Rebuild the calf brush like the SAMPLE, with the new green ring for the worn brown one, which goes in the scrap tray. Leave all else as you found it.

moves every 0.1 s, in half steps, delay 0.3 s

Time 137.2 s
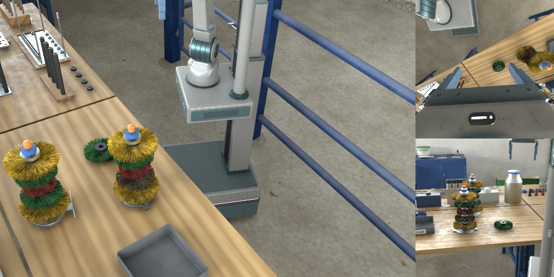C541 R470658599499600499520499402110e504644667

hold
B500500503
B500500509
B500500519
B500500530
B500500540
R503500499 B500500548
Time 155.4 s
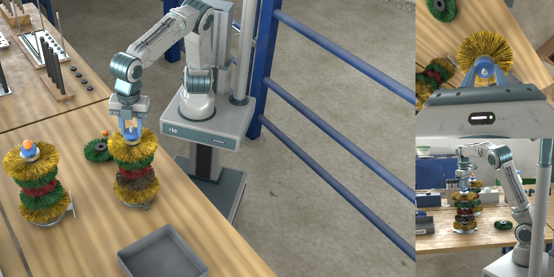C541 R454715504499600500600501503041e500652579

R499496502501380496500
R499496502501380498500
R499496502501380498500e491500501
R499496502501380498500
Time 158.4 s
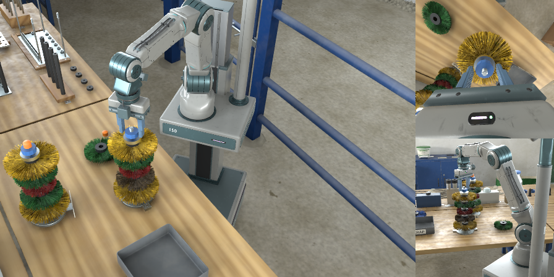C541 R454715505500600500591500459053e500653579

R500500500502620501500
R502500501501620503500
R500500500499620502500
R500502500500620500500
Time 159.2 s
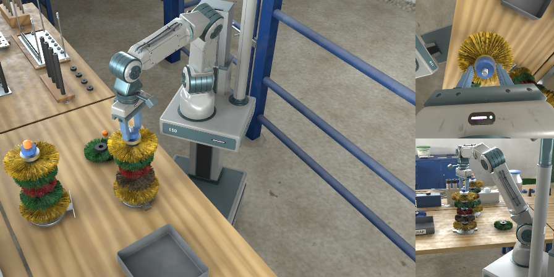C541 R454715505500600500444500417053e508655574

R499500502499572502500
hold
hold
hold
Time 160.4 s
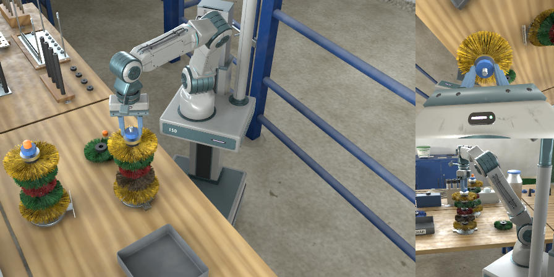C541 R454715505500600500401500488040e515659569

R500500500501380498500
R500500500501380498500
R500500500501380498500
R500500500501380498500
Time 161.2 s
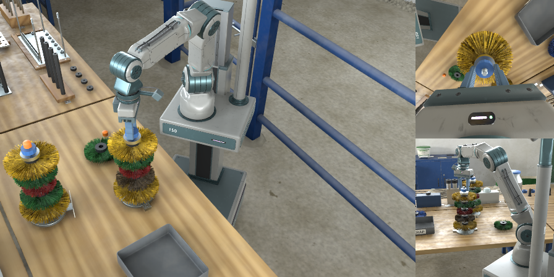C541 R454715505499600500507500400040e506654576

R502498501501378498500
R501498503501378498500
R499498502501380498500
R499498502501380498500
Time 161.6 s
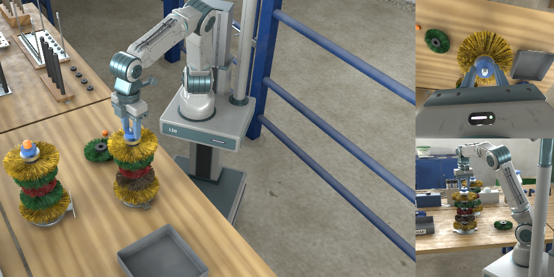C541 R454715504499600499581500442040e502653579

R499498502501380498500
R499498502501380498500
R499498502501380498500e491500501
R499498502501380498500
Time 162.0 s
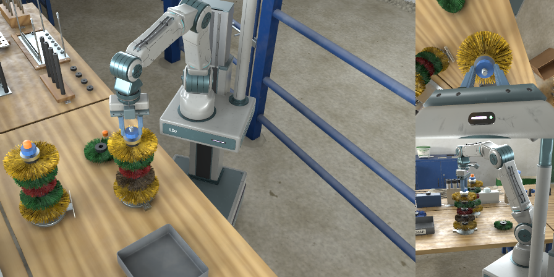C541 R454715504499600499597501525040e498652581

R499496502501380498500
R500496500501380498500
R500496500501380498500
R500496500501380498500
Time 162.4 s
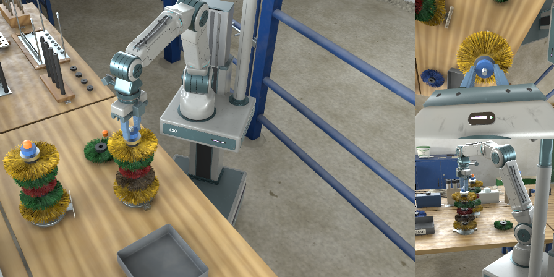C541 R454714504499600499543501590040e496652582

R500496500501388498500
R500496500500428500500
R500496500500472500500
hold
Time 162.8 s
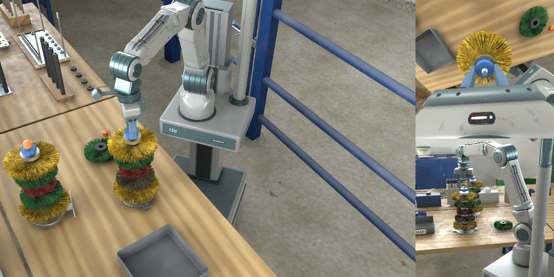C541 R454714505500600499459500591040e493651583

hold
R500500500
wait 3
R500498500502548501512
R500498500502596501500
R500498500502618501500
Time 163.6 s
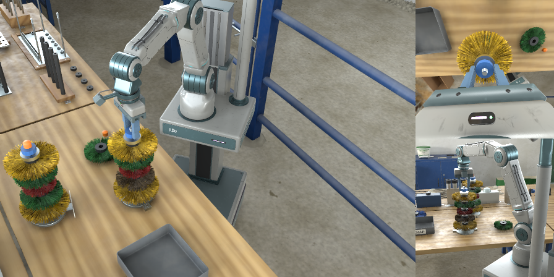C541 R454714505500600500441500580040e492651584

R500500500500620500500
R500500500500620500500
R500500500502620501500
R499500502502620501500
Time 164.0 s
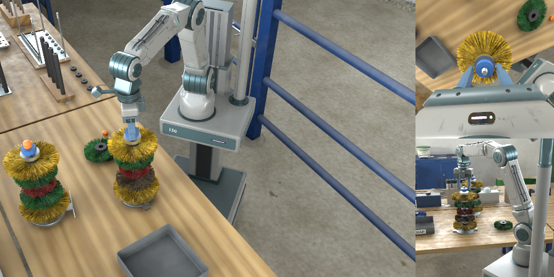C541 R454714505500600500491500600052e493652583

R500502500501620503500
R500500500501620503500e518502491
R500500500502620501500
R500500500500620500500
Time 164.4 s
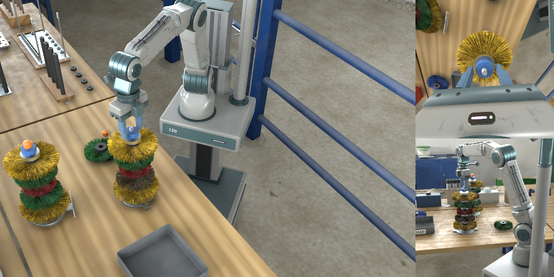C541 R454714505500600500571500571052e495652582

R499500502500620500500
R499500502502620501500
R499500497502620501500e519506487
R499500497501620503500
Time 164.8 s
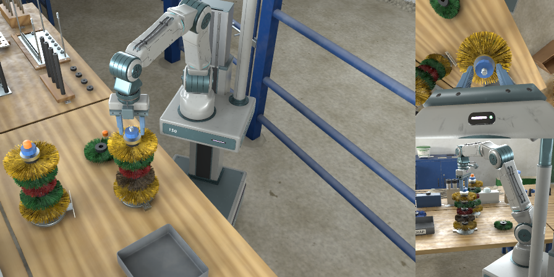C541 R454714505500600500600500491052e499652580

R500500500499620502500
R499500502500620500500
R499500502500620500500
R500502500502620501500e525510483
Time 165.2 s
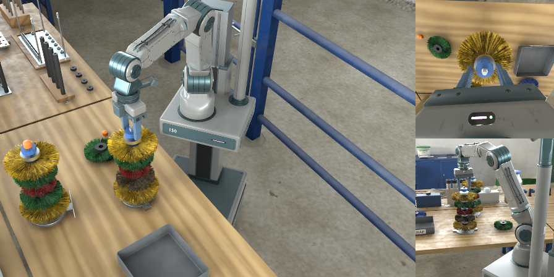C541 R454714504500600500557500418052e502653578

R502500501500620500500
R501500498500620500500
R498500499502620501500
R498502499502620501500
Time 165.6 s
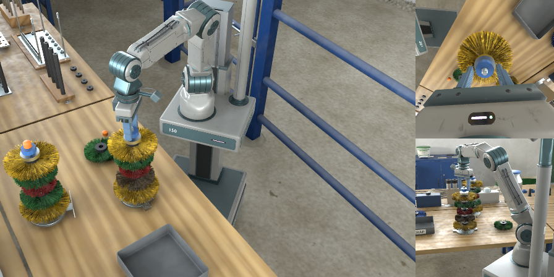C541 R454714505500600500474500403052e506654575

R500500500501612503500e528516480
R499498502499572502500
R500500500500528500500
hold
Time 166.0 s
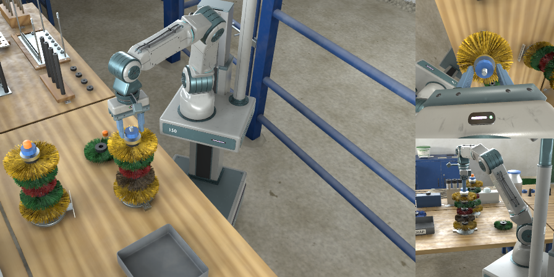C541 R454715504500600500409501458052e510657571

hold
R502500501500500500460
R502498501500500500460
R500500500500500500460
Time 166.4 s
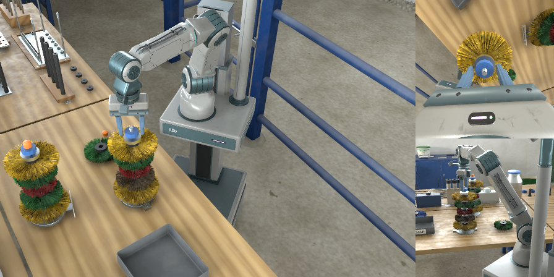C541 R454715505500600500401500489052e513658570

hold
R500500500500492500500
R500498500500450500500
R500498500498406499500
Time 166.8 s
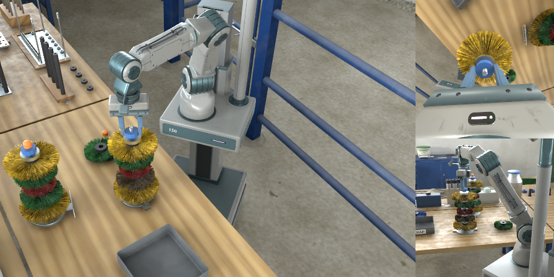C541 R454715505500600500401500489040e513658570

R500498500498384499500
R500498500498382499500
R500498500499380497500
R500498500499380497500
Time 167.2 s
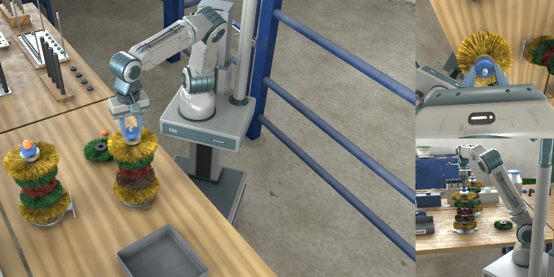C541 R454715505500600500415500447040e511657572

R500498500499380497500e484494511
R500498500499380497500
R500498500500380500500
R500498500499380497500
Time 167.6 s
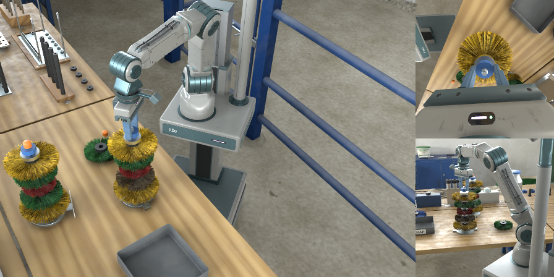C541 R454714505500600500486500401040e505654576

R500498500499380497500
R500498500499380497500
R500498500499380497500
R502498501499378497500
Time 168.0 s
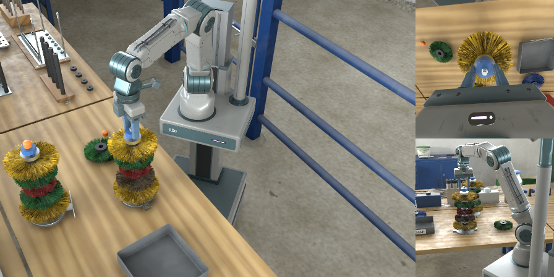C541 R454714505500600500567500425040e502653578

R502496501499378497500
R502496501499380497500
R502496501499380496500e491498503
R502496501499380496500
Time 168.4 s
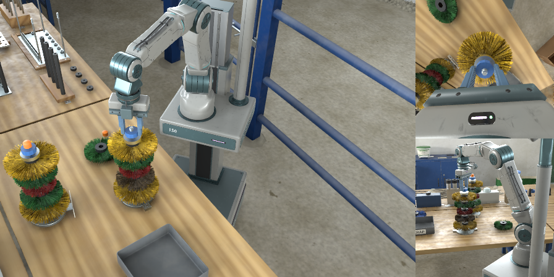C541 R454714505499600500600501504040e498652580

R500496500499380496500
R500496500501380496500
R500496500501380498500
R500496500501380498500
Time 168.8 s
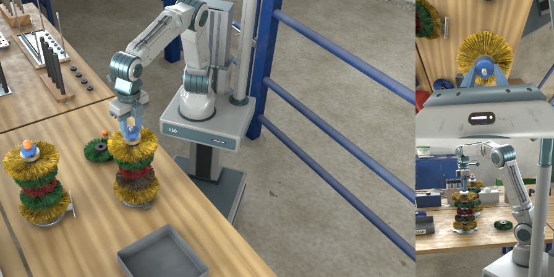C541 R454714505499600500562501579040e496652582

R500496500501380498500
R500496500501388498500
R500496500501428498500
R500496500500472500500
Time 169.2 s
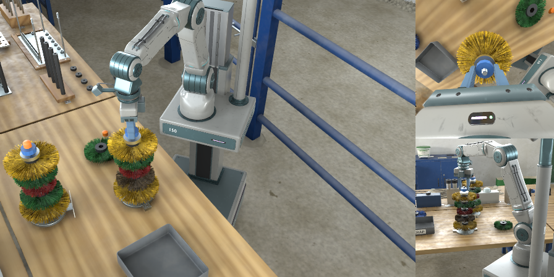C541 R454714505500600499479500598040e493651583

hold
hold
R500500500
hold
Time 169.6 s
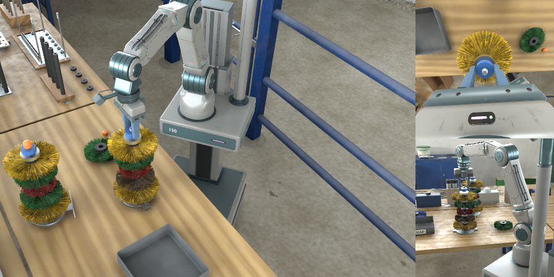C541 R454714505500600500440500580040e491651584

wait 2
R500498500500548500512
R500496500502596501500
R502496501502618501500
R500500500502620501500
R500502500500622500500
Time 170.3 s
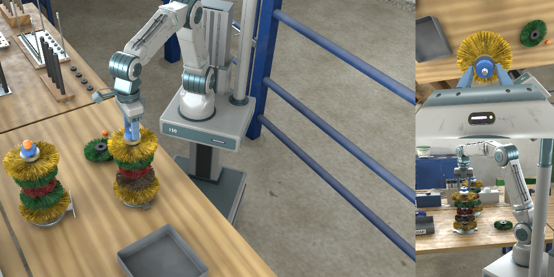C541 R454714505500600500460500592052e492651584

R500502500499620502500
R500500500501620503500
R500500500502620501500
R500500500500620500500
